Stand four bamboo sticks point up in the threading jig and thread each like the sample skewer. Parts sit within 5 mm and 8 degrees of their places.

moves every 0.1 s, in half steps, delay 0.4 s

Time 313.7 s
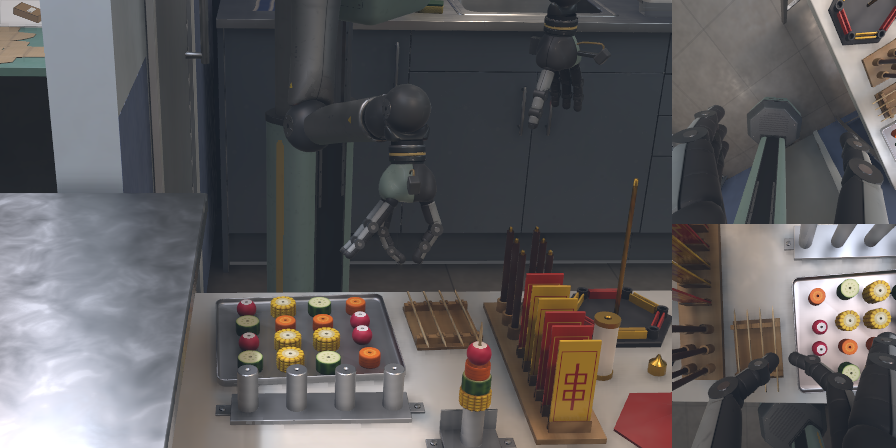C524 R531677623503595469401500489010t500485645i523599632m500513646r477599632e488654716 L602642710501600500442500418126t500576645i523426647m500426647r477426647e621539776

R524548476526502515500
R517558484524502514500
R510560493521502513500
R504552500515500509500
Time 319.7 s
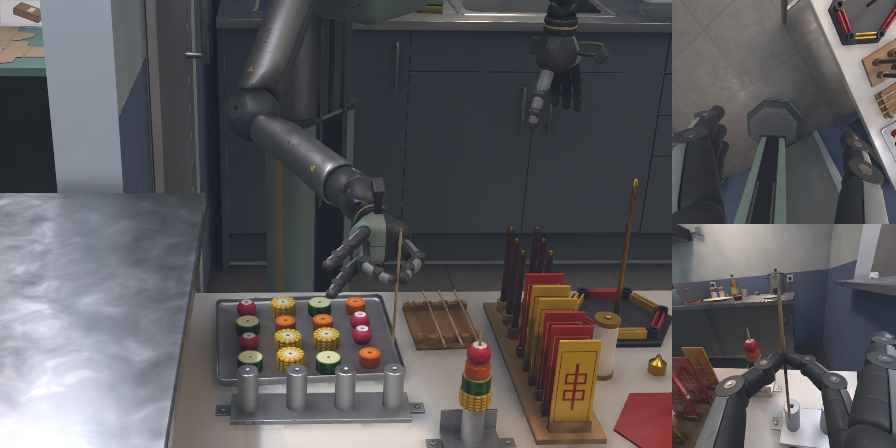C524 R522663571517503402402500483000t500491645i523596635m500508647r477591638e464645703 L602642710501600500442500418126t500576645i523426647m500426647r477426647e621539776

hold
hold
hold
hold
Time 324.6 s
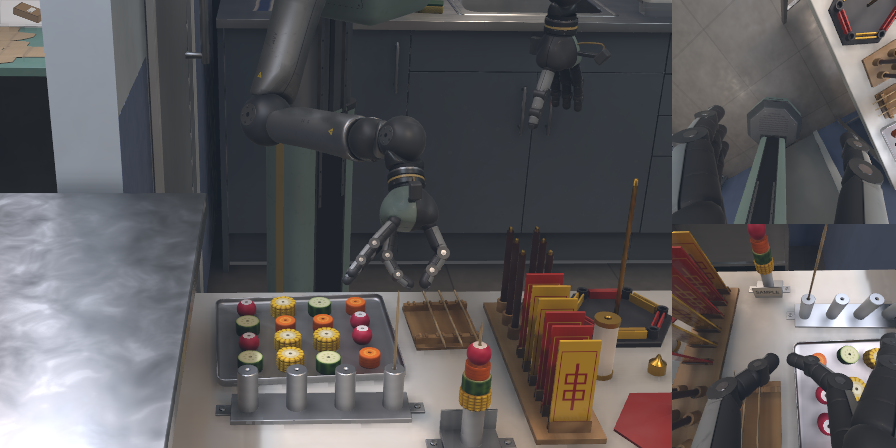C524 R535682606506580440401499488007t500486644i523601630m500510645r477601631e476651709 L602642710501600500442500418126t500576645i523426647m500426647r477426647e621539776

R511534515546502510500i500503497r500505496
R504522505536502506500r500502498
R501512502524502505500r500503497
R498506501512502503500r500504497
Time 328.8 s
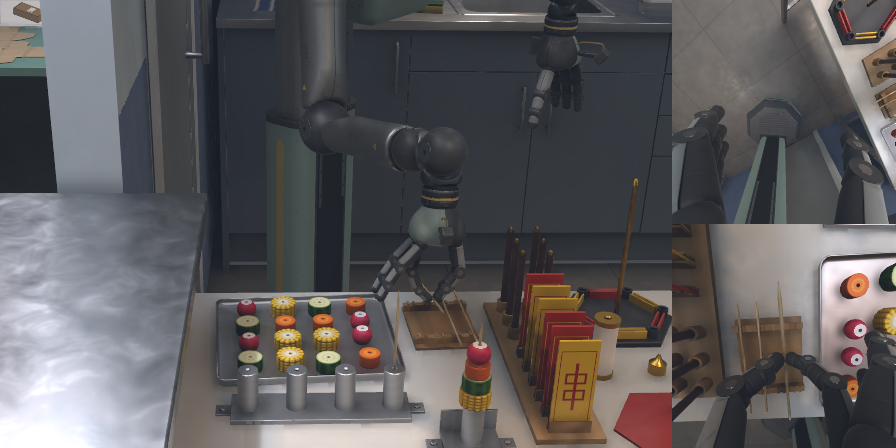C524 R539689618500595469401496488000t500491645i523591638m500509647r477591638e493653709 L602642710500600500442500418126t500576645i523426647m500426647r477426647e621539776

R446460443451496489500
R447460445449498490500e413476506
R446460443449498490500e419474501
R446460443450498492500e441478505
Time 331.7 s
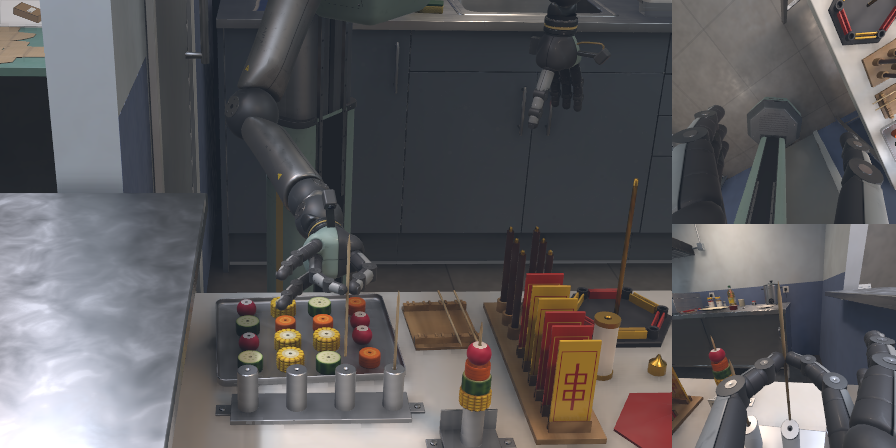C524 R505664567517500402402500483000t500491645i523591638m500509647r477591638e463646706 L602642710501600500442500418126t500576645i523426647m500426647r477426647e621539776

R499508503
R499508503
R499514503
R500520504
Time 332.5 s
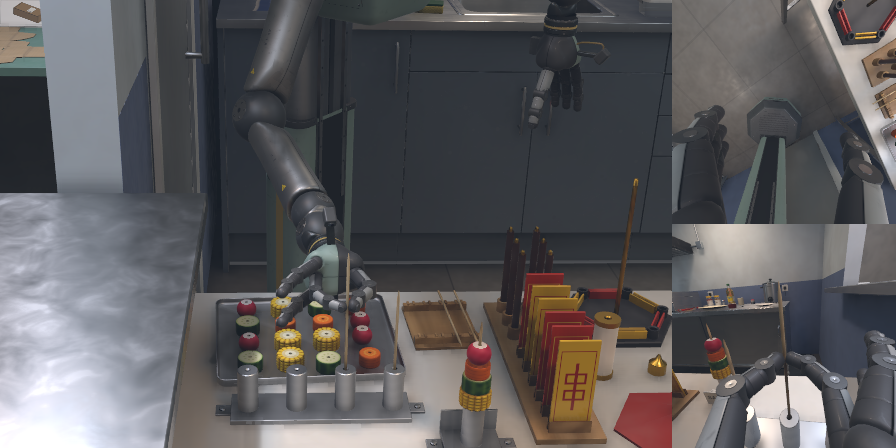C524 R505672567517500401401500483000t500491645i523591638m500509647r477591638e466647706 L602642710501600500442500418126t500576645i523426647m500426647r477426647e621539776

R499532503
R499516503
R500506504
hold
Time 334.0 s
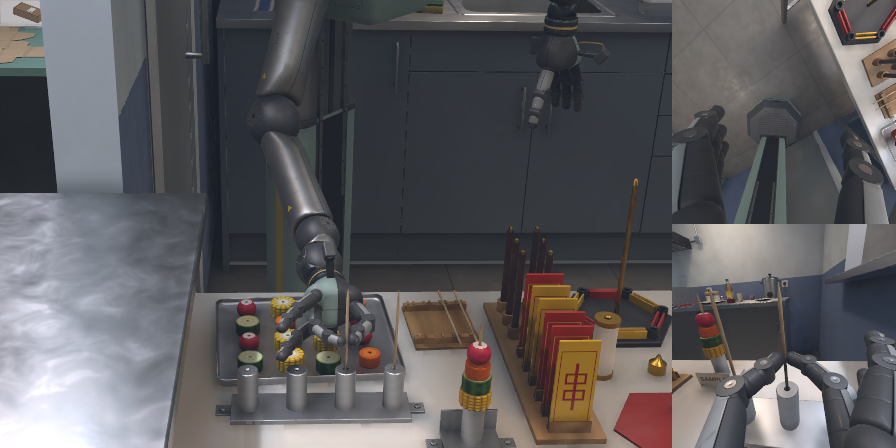C524 R505684567517500401401500483002t500490646i523591638m500510647r477591638e472648704 L602642710501600500442500418126t500576645i523426647m500426647r477426647e621539776

R495474528509500500500t500493499i500506496m500506499r500506496e462498523
R495460542513500501500i500508494m500504499r500508494e446494535
R497454552519500503500i500508494r500508494
R507458560526500504500i500506495r500506495
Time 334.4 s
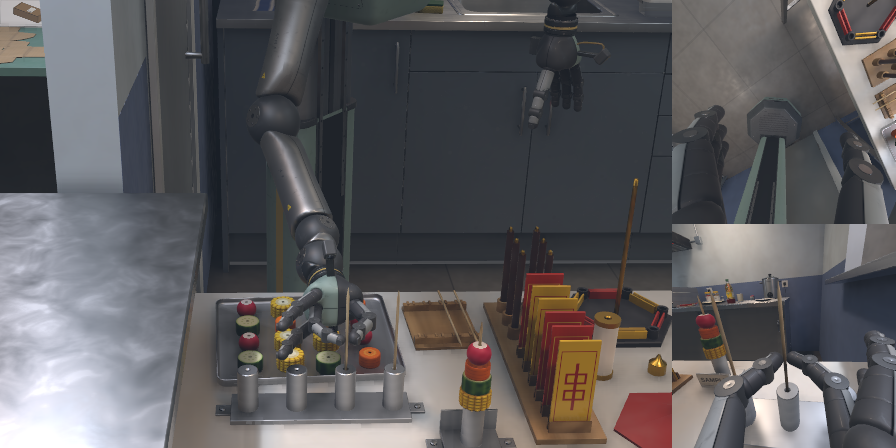C524 R505682569517502401401500483008t500488646i523592637m500513647r477592637e471649706 L602642710500600500442500418126t500576645i523426647m500426647r477426647e621539776

R522466563531500506500
R543484562537500505500i500502498r500502498
R560498561542500505500t500501500m500499500e502502505
R568508559544500506500m500497499e517506490
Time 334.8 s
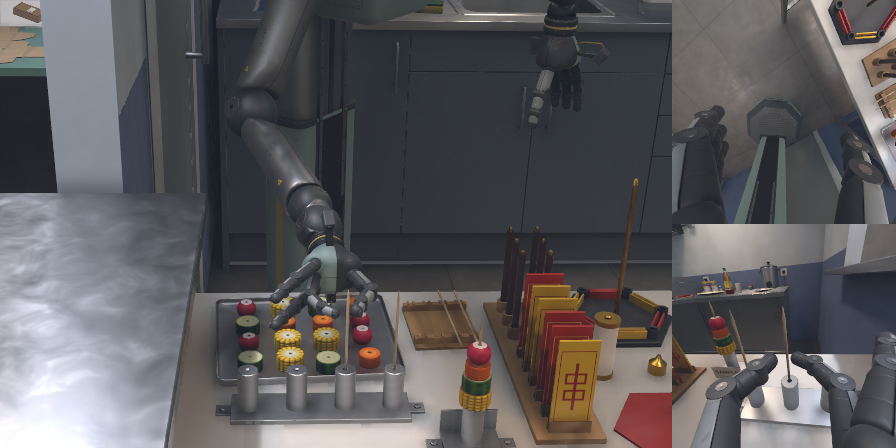C524 R505674580516519403401501484015t500483645i523601631m500516646r477601631e458647715 L602642710501600500442500418126t500576645i523426647m500426647r477426647e621539776

R570512558547500507500t500505498i500498502m500492497r500498502e536512482
R573514559550500508500t500502500i500501500m500498500r500501499e553516476
R573514559549502507500t500503499i500499501m500497499r500499500e569518473
R572514558549502507500t500499501i500501499m500503502r500501499
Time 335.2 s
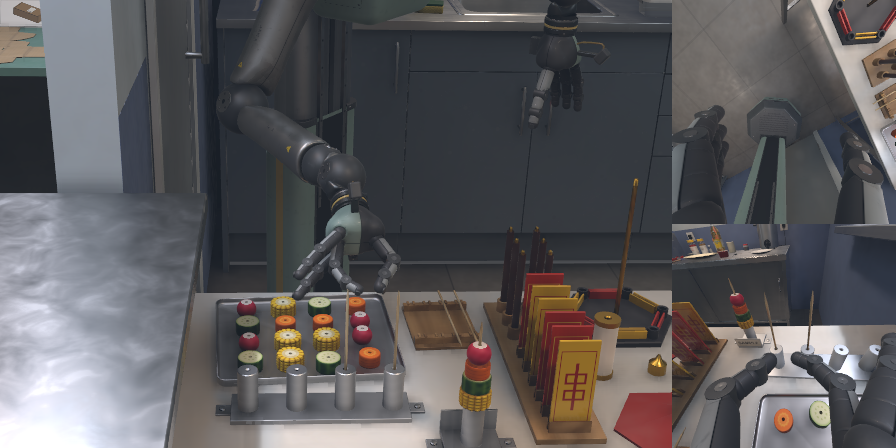C524 R517675592515545412401502484014t500483645i523602629m500515646r477602630e458647718 L602642710500600500442500418126t500576645i523426647m500426647r477426647e621539776

R571514556550502508500t500501500m500499500
R571518556550502508500t500504499i500499500m500493498r500498502
R568522553550500508500t500500501i500502498m500501501r500501500
R557530545550500508500t500499501i500503497m500503501
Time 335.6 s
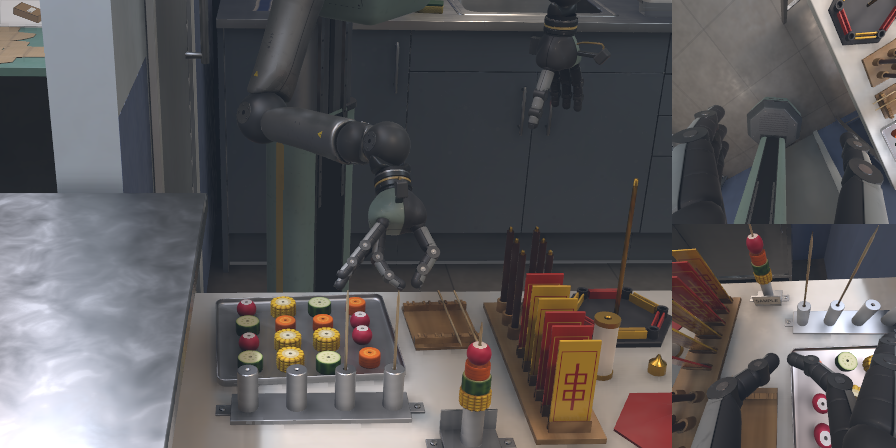C524 R533679604511574434401503486008t500486644i523601631m500511645r477601630e472651714 L602642710501600500442500418126t500576645i523426647m500426647r477426647e621539776

R541538532547502507500i500503498r500501499
R526550519545502508500i500503498
R512554508540502506500i500503497r500502498
R503546503533502505500
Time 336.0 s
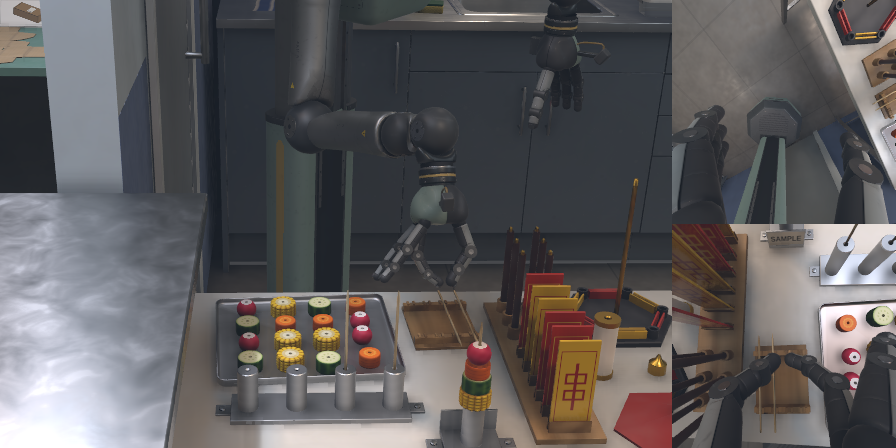C524 R547685616506594465401502488007t500486645i523599632m500511646r477603629e494653709 L602642710501600500442500418126t500576645i523426647m500426647r477426647e621539776

R499532503521500504500i500502498
R499516503510500502500i500504497
R499504503503500501500
Ri500502498
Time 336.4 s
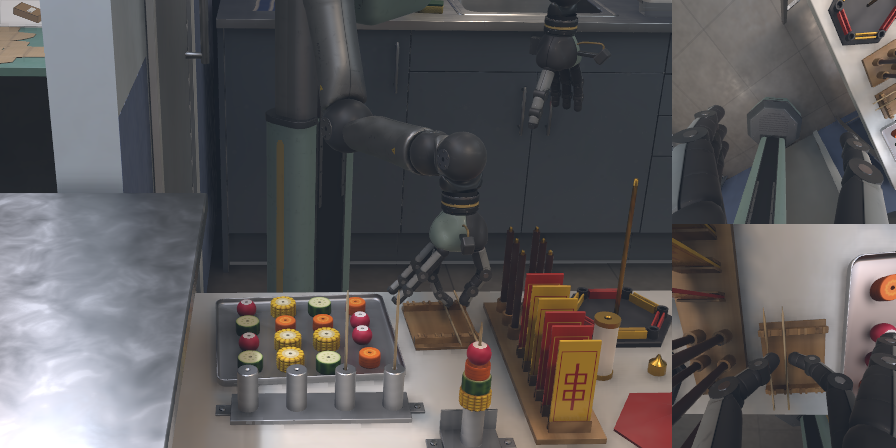C524 R551697619501600498401501489009t500486645i523600632m500513646r477601631e509648701 L602642710501600500442500418126t500576645i523426647m500426647r477426647e621539776

R498496501500500500500
hold
hold
hold
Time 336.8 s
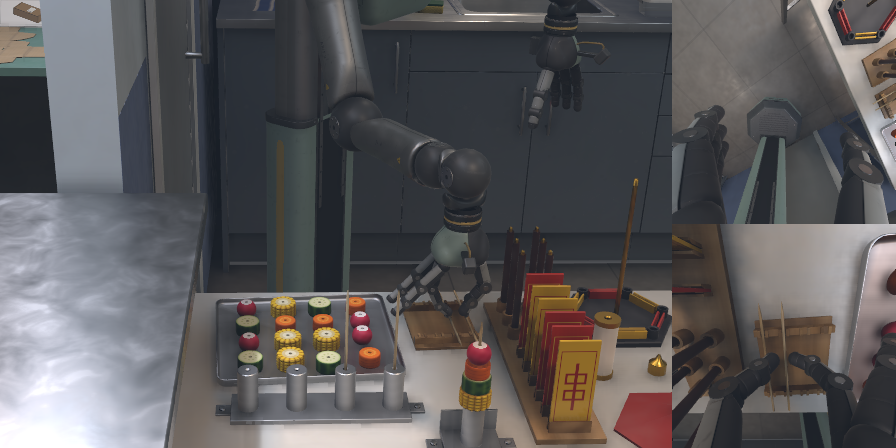C524 R551699619500600500401500489009t500486645i523603629m500513646r477601630e510647700 L602642710501600500442500418126t500576645i523426647m500426647r477426647e621539776

hold
hold
hold
hold
hold
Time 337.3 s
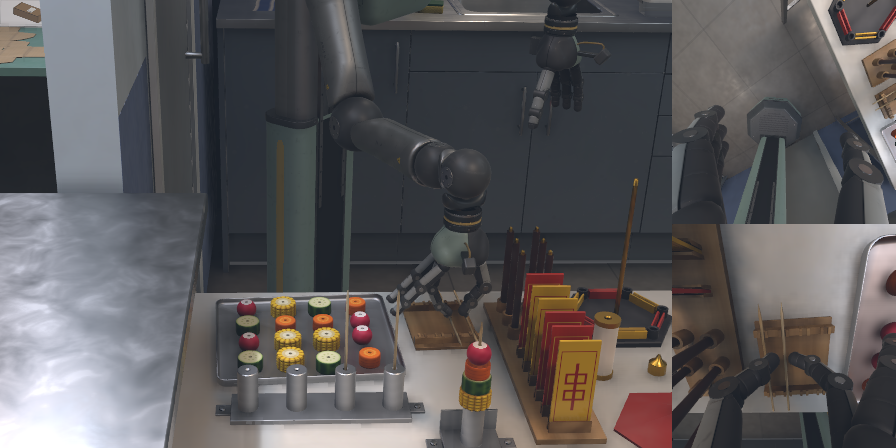C524 R551698619500600501401500489009t500486645i523603629m500513646r477601630e510647699 L602642710501600500442500418126t500576645i523426647m500426647r477426647e621539776

R499508512
R496518521
R495524524
R496526521
R498520514
R498512510
R499504507
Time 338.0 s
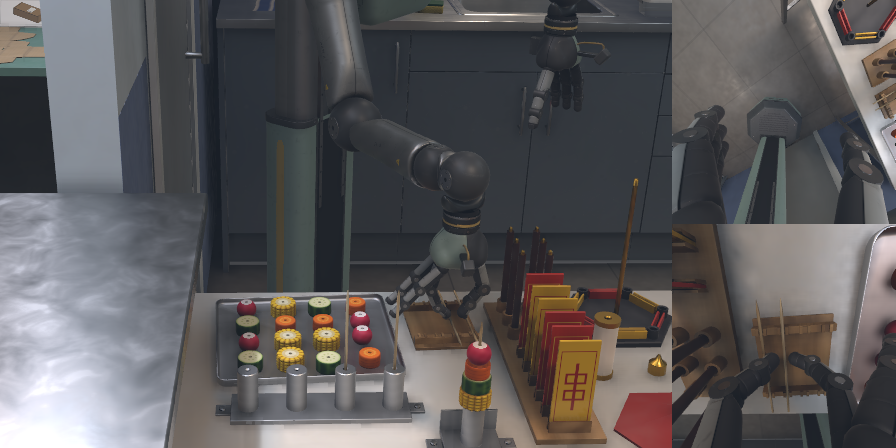C524 R550702622500600501401500489009t500486645i523603629m500513646r477601630e509649702 L602642710501600500442500418126t500576645i523426647m500426647r477426647e621539776

hold
R499496503
Rt500502500m500499500r500501499
Rt500505500m500495500
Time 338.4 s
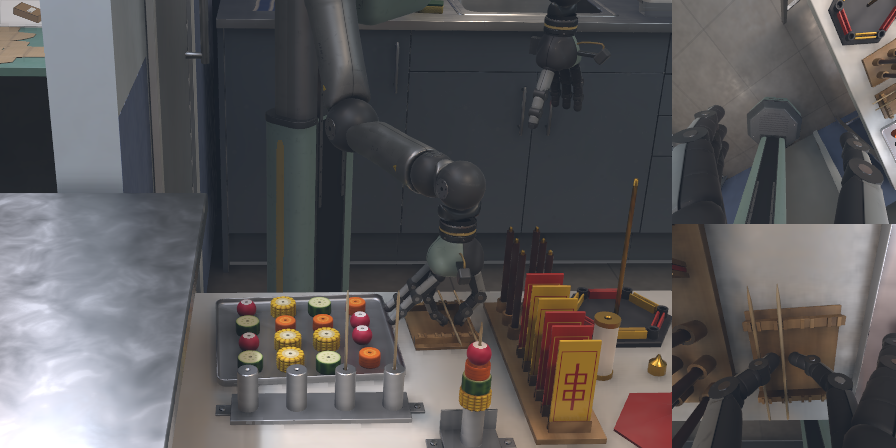C524 R550706624500600501401500489009t500486645i523603629m500513646r477601630e508650704 L602642710501600500442500418126t500576645i523426647m500426647r477426647e621539776

Rt500505500
Rt500505500m500495500
Rt500505500m500495500
Rt500502499m500498499
Rt500503498i500496504m500495497r500499500
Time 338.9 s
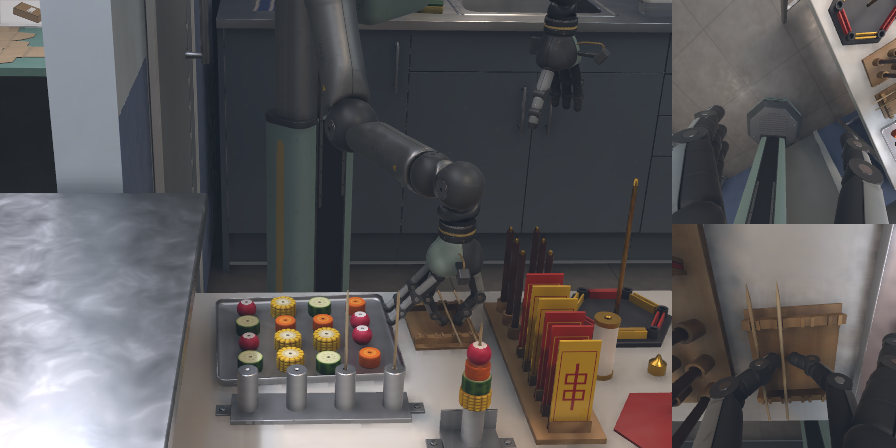C524 R550706624500600501401500489003t500489645i523603629m500510647r477601631e508650704 L602642710501600500442500418126t500576645i523426647m500426647r477426647e621539776

Ri500494505r500498502
Rt500505498i500494505m500493498r500498502
Rm500494498r500499501
Ri500495503
hold
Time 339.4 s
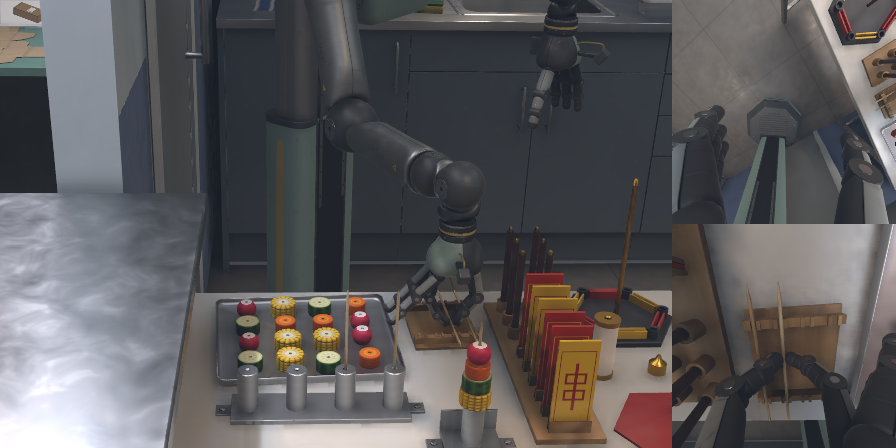C524 R550706624500600501401500489000t500490645i523600632m500508646r477598633e508650704 L602642710501600500442500418126t500576645i523426647m500426647r477426647e621539776

R499496503500502500500i500496503r500499501
R499494503
R501482502497500499500
R501466502496500500500
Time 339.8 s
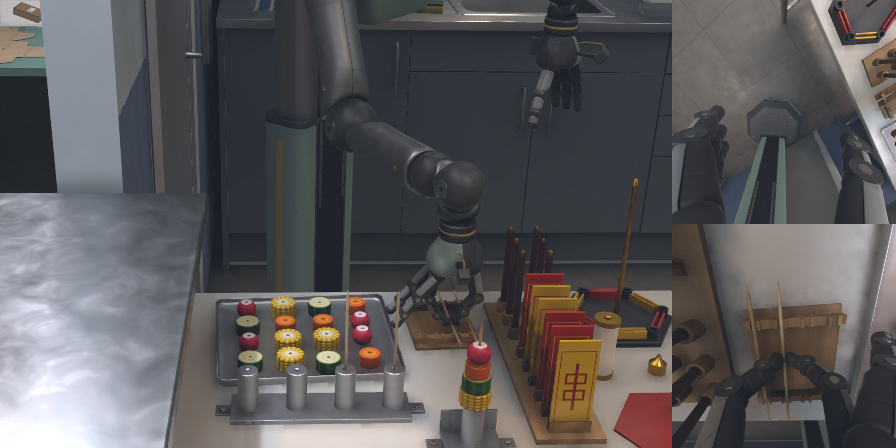C524 R550706624500600501401500489000t500491645i523593636m500508647r477597634e508650704 L602642710501600500442500418126t500576645i523426647m500426647r477426647e621539776

R497442503488500499500
R494418501482500499500
R481412491473502499500
R464416479464502498500
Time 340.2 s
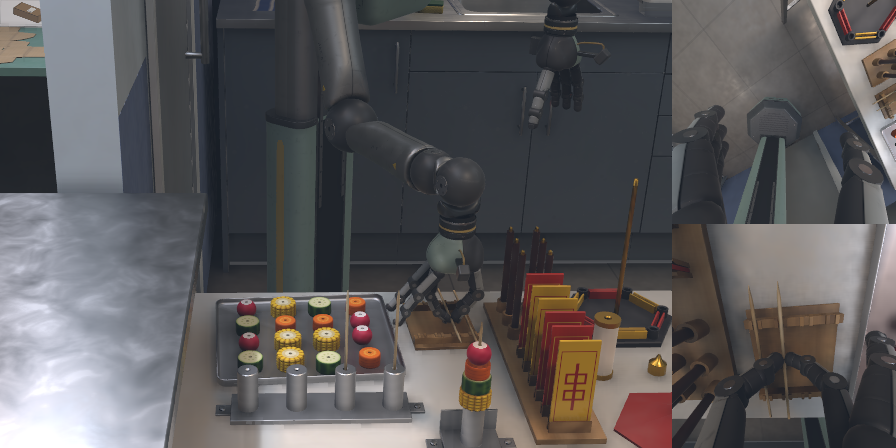C524 R550702624500600499401500490000t500491645i523592638m500508647r477596635e508650705 L602642710501600500442500418126t500576645i523426647m500426647r477426647e621539776

R445436465457502497500
R429450453451502498500
R421464446450502496500
R417468443448500497500
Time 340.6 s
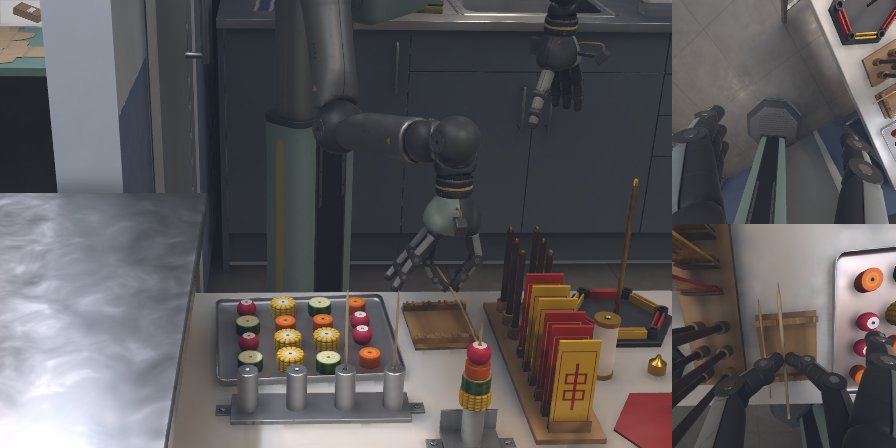C524 R545683619501597475400499491000t500491645i523592638m500508647r477596635e499652707 L602642710500600500442500418126t500576645i523426647m500426647r477426647e621539776

R417470443448502497500e374474506
R420470444450502496500e369460497
R419472442449500494500e382452496
R416472439447500495500
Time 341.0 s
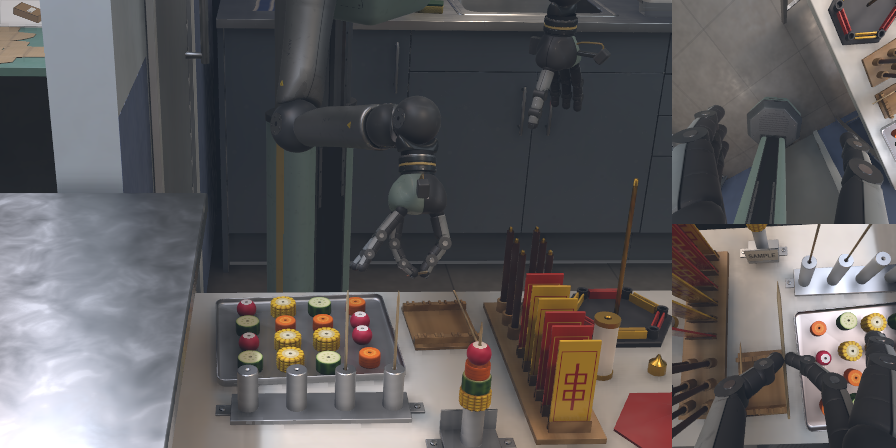C524 R527675606502581441400498493000t500491645i523592638m500508647r477596635e476652711 L602642710500600500442500418126t500576645i523426647m500426647r477426647e621539776

R417472441447502495500
R417470441447502495500e458476508
R418472440448502497500e475484503
R424476438450502496500e495494494
